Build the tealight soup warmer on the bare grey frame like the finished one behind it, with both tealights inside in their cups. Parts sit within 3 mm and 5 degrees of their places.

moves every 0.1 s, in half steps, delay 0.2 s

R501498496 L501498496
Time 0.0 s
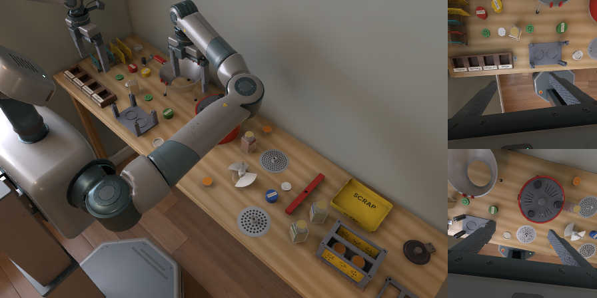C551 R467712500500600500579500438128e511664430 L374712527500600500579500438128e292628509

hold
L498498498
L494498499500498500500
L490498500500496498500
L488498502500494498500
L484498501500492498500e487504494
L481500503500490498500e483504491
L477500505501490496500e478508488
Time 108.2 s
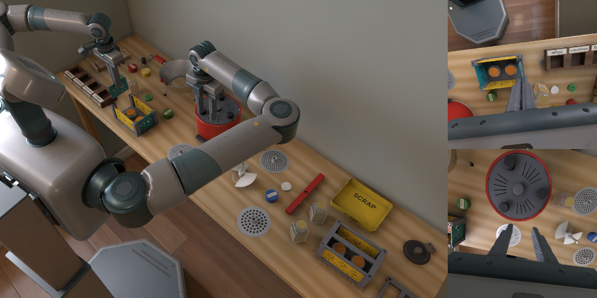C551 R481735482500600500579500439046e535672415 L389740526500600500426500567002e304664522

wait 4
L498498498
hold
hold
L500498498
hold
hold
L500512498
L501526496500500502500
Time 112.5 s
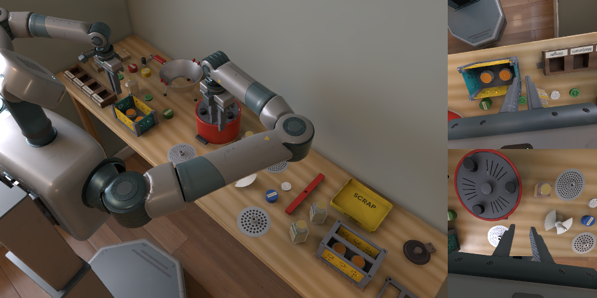C551 R495736466500600501559500419036e544673397 L382747531500600500426500568016e298668519

R581506407498552500500 L386488571e424516458
R584506406498550500500 L386492569e428514456
R586506406498552500500 L395492563
R584506406500552500500 L406492554502500500500
R584504406500552500500 L429494541
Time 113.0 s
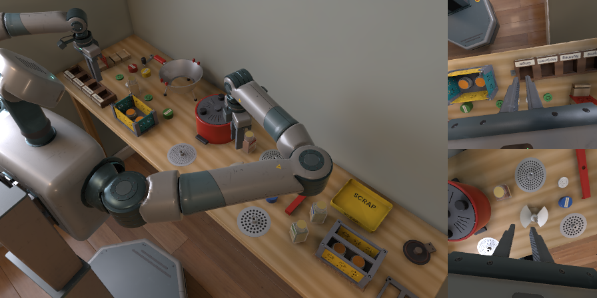C551 R512737448500600500525500403036e551674371 L359744545501600500426501568016e281671510

R584504406500550500500e500504383 L451494529
R584504406500550500500 L473496516
R583506408498550500500 L487498506
R583506408498552500500
R583506408498552500500
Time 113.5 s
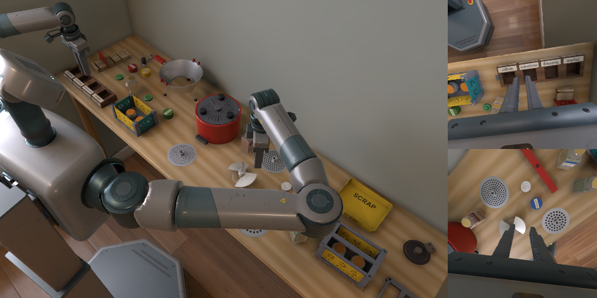C551 R530739429500600500488500401036e551676346 L349744552501600500426500568016e276673506

R582506405500552500500
R582506405500550498500
R582504405500550498500
R583504408500550498500
R583504408500552500500
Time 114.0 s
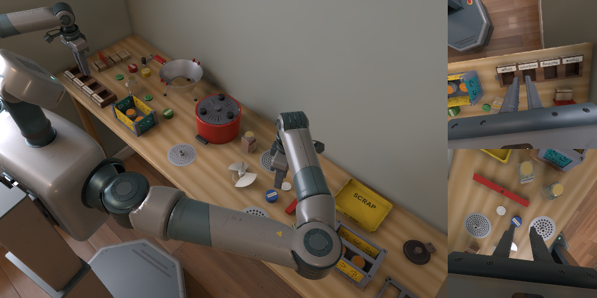C551 R547740410500600500453500412036e546679324 L348744552500600500426500568016e276673506

R583506408498552500500
R581506407498552500500
R581506407498550498500
R581504407500550498500
R581504407500550498500
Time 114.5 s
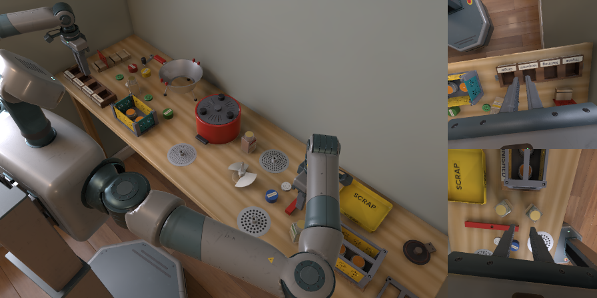C551 R565742391500600500424500435036e540680310 L349744552500600500426500568016e276673506

R582504405500552500500
R582506405500552500500
R581506407498552498500
R581504407498550498500
R581504407498550498500
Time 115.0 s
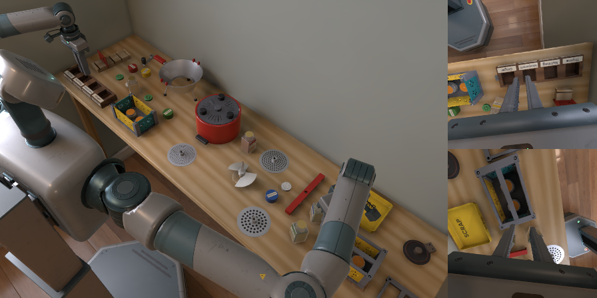C551 R582743372499600500406499467036e535680301 L349744552500600500426500568016e276673506

R581504407500550498500 L498498500
R581506407500552498500
R581504407500552498500
R583504408498552498500
R583504408498550498500
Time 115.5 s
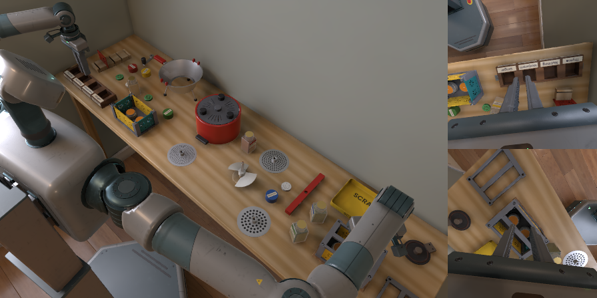C551 R599744353499600500400499503036e534680299 L349744552500600500426500568016e276673506

R581506409498550498500
R581510409498550498500
R576524415498552500500
R569542422498550500500
R554564440498548498500
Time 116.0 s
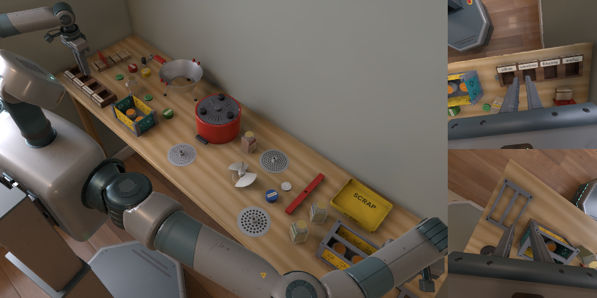C551 R616747334499600500408499539036e537680304 L349743552500600500426500568016e276673506

R537576457498544498500
R520570477498536498500e516510529
R508556489498526498500e509508518
R503532496e505502507
R500514498500506498500e502502502
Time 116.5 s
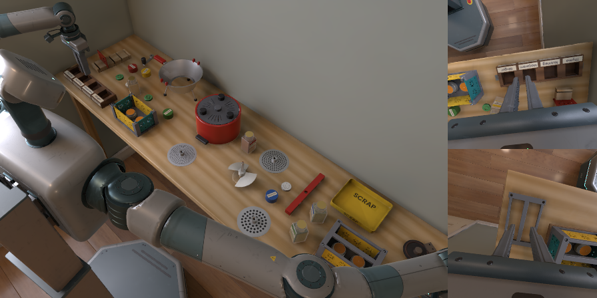C551 R624761325499600500423499564036e541683313 L349743552500600500426500568016e276672506

Re502500502
hold
hold
hold
hold
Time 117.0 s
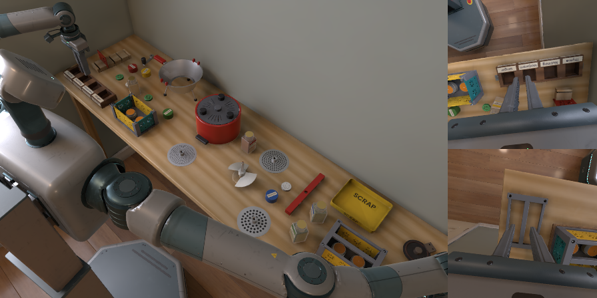C551 R625763325500600500425500566036e541683313 L349744552500600500426500568016e276673506

hold
hold
R494496501 L496500499
L496500501
R494496501
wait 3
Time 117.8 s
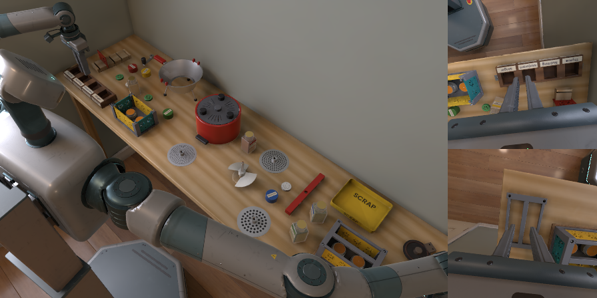C551 R624763325500600500425500566036e541683312 L348744552500600500426500568016e276673506

R498514502
R497534504
R495552503
R498558502
R498552502
R498542500
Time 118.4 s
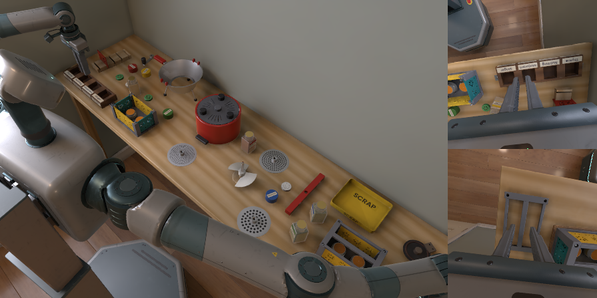C551 R624770326500600500425500566036e542684314 L348744552500600500426500568016e276673506

R496528499
R498518500
R498510500500500498500
hold
hold
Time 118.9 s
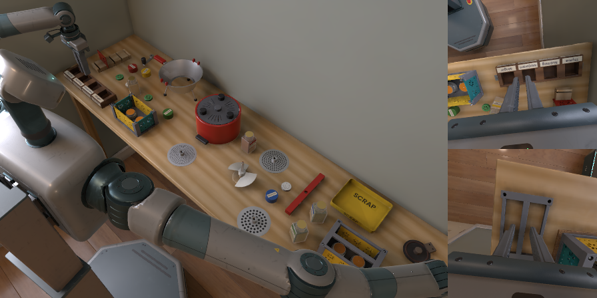C551 R624777326500600500425500566036e543686316 L348744552500600500426500568016e276673506

hold
hold
R498496500500500500464
hold
hold
hold
